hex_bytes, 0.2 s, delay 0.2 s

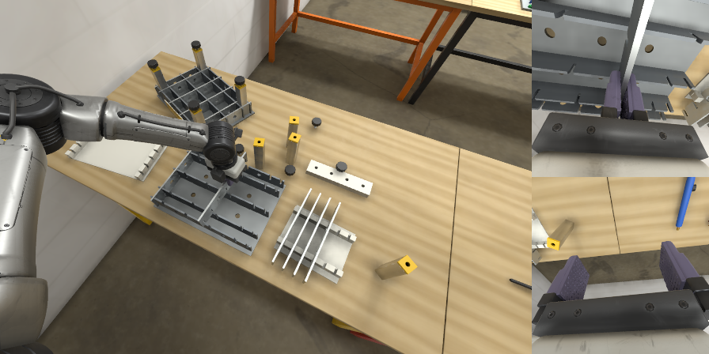R 539 395 53, 0 100 0, 92 0 -39, 94. L -107 597 337, 0 100 1, 89 0 -46, 5. Base. Head 23 60. Camera 705, 0 87 50, 100 0 0

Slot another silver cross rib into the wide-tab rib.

8008008008008008000007FE5AF80D8078097DFFFF800800800800800
